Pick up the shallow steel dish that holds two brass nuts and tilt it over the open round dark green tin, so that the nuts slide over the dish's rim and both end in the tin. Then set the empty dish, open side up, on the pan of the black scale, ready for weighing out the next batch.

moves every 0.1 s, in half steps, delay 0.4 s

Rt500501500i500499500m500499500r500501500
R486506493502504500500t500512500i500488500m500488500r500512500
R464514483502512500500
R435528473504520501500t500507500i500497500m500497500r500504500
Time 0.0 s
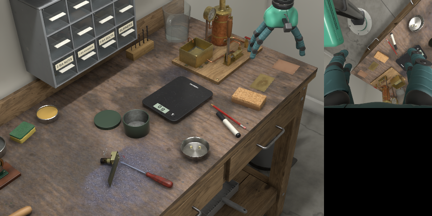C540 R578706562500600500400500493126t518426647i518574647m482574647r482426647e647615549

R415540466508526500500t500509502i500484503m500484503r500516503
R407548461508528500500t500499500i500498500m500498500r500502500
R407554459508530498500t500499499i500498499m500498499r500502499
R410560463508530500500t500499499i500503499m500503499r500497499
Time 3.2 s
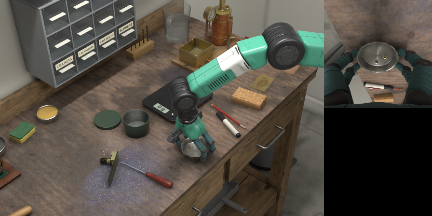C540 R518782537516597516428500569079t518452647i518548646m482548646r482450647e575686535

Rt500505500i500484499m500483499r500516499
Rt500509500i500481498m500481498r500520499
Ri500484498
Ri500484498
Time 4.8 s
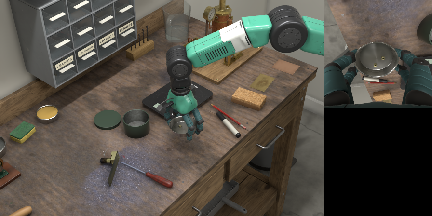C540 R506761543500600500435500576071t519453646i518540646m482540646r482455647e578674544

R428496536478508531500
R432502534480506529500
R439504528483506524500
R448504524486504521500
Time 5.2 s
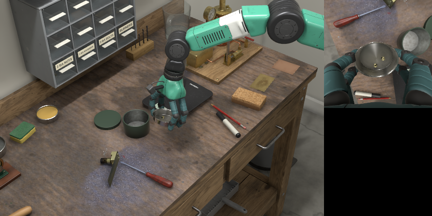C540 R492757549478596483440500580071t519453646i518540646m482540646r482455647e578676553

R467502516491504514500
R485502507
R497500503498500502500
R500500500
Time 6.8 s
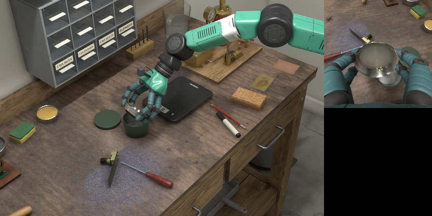C540 R468759557437565457444500583071t519453646i518540646m482540646r482455647e576690567

R495504513479500533500
R499502513478500531500
R505498511478500531500
R508500508478500531500
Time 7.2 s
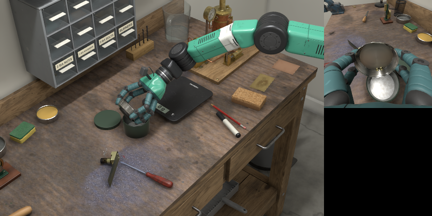C540 R464760560424539448444500583071t519453646i518540646m482540646r482455647e576700572

R513500505480500531500
R515500505482502529500
R517496504483500524500
R517494504484500522500
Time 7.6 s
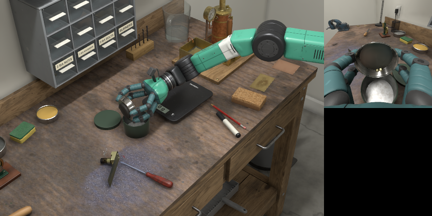C540 R464760562419518444444500583071t519453646i518540646m482540646r482455647e576709576

R515482505486500521500
R511474502488500519500
R504478501
hold
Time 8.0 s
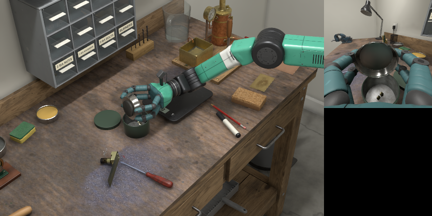C540 R468758563417496444444500583071t519453646i518540646m482540646r482455647e577716577

hold
hold
R507496505505494493500
R517492511511488483500
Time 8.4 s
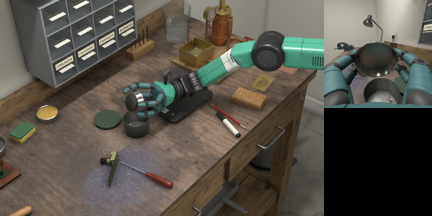C540 R469754563418486445444500583071t519453646i518540646m482540646r482455647e577717578

R529486518518484478500
R537488520521482475500
R544488521523480472500
R548492522525480472500
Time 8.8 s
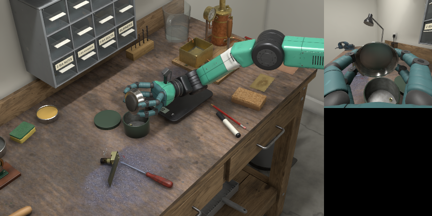C540 R470754564420492441441500581071t519453646i518540646m482540646r482455647e578714579

R550492524525478474500
R553494525525478476500
R555496525527480476500
R557498524528480477500
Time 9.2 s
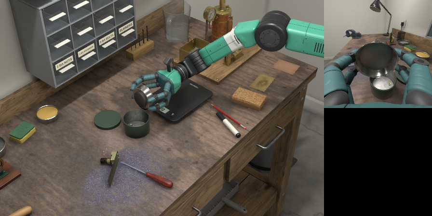C540 R480753568430519431430500571071t519453646i518540646m482540646r482455647e581700585

R557498526528478477500
R553502527528478479500
R552502530531478481500
R549504528531478481500
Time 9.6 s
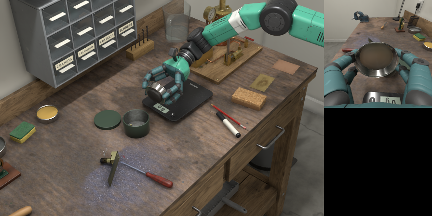C540 R492753573445542428420499560071t519453646i518540646m482540646r482455647e584689588

R545506529531478483500
R541508530529478483500
R538510531531476485500
R534512531532476487500
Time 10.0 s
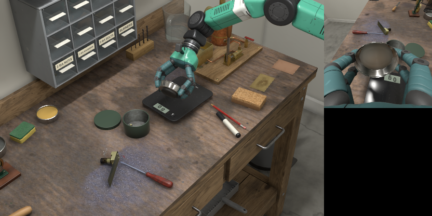C540 R502754579460561431413499549071t519453646i518540646m482540646r482455647e586683590

R527514531532478489500
R523514532532478489500
R520516533533476491500
R513518532533476491500
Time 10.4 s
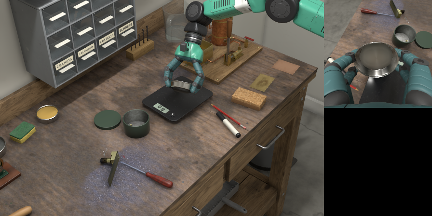C540 R510756585478578441406499535071t519453646i518540646m482540646r482455647e587681589

R509520531533478493500t499506501i501486498m501487498r501516499
R503522530534478495500
R499522531534476497500
R496524528534476499500
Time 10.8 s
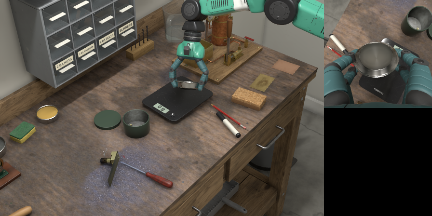C540 R515760593492590458402500519071t519453646i518540646m482540646r482455647e585683587

R492526526533476499500
R489524525533476501500
R487528523533476503500
R484528520531476503500
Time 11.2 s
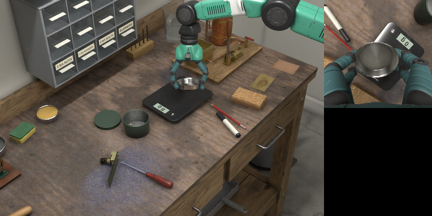C540 R515765599499598479400500503071t518452647i518540646m482540646r482455647e583685583

R483534516523482503500
R483538514515488503500
R488534511
R495524503504498501500
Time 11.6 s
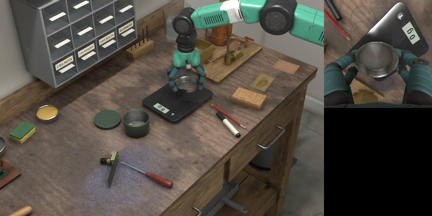C540 R512770605499600502401500486071t518452647i518540646m482540646r482455647e580686578

R500516500
R500510500
R500506500
hold
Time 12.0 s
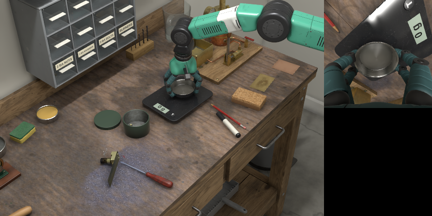C540 R510777607498600509402500480071t518452647i518540646m482540646r482455647e579692577

hold
R500498500t500505500i501489499m501490499r501512499
Rt500502500i500496500m500497500r500504500
R500496500t500499500i500501500m500501500r500499500
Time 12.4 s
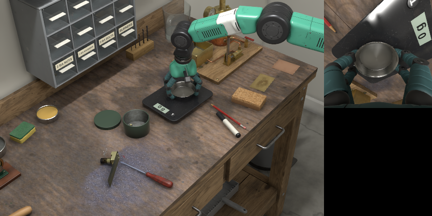C540 R510779607498600509402500480071t518452647i518540646m482540646r482455647e579692577

Rt500497500i500503500m500503500r500497500
R500496500t500495500i500505500m500505500r500495500
R500492500t500483500i500523500m500522500r500483500
R500476500t500482499i500524499m500523499r500483499
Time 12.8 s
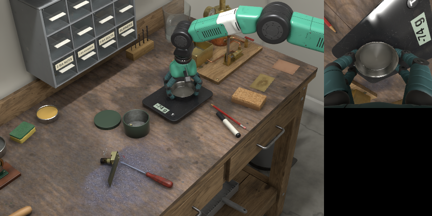C540 R510778607498600509402500480074t518451647i518541647m482542647r482454647e579692577

R502458500t500490499i500517499m500516499r500488499
R507430496t500500499i500505499m500505499
R515408495
R530396487t500502500
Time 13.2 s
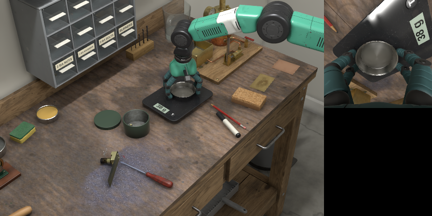C540 R510776607498600509402500480105t518437647i518558647m482558647r482441647e579691577

R543406482
R534438486
R515476495
R502500500
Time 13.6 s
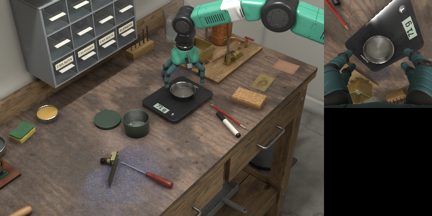C540 R513759606498600509402500480110t518437646i518564646m482563646r482436646e583676576

hold
hold
hold
hold
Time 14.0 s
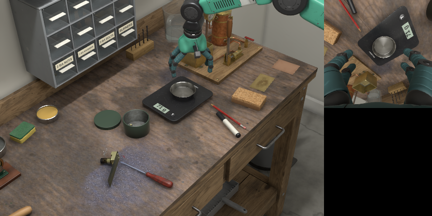C540 R517752604498600509402500480110t518437646i518563646m482563646r482436646e587667574

hold
hold
hold
hold
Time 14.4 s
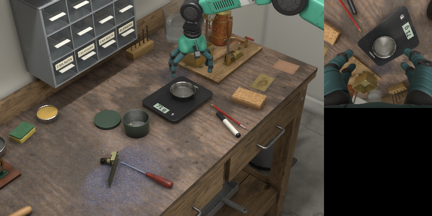C540 R517752604498600509402500480110t518437646i518564646m482563646r482436646e586667574

hold
hold
hold
hold
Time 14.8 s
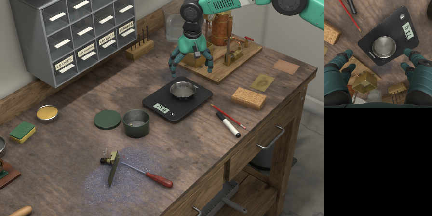C540 R517752604498600509402500480110t518437646i518564646m482563646r482436646e586667574

hold
hold
hold
hold
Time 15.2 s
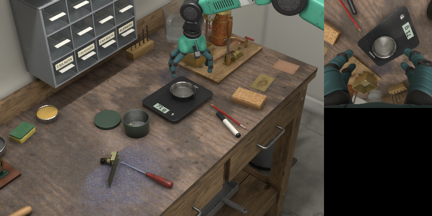C540 R517752604498600509402500480110t518437646i518563646m482563646r482436646e586667574

done
